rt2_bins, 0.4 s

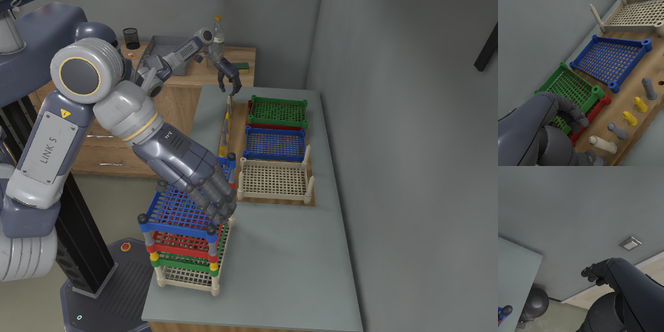R 561 -208 525, 0 0 -100, 100 0 0, 96, tips 15 -12 123, 21 106 124, 4 106 125, -13 107 122, -28 104 102. L 298 671 134, 1 0 -100, -100 9 -1, 32, tips 15 -24 125, 24 -71 125, 6 -70 126, -10 -40 66, -21 -39 60. Base. Camera 733 -520 945, -19 68 -71, 95 30 4

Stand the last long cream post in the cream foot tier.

0 128 128 128 128 128 128 0 128 128 128 128 128 128 128 128 128 128 128 128 128 128 128 129 127 120 128 128 128 201 128 123 128 128 132 128 128 133 128 128 128 128 128 128 128 128 128 128
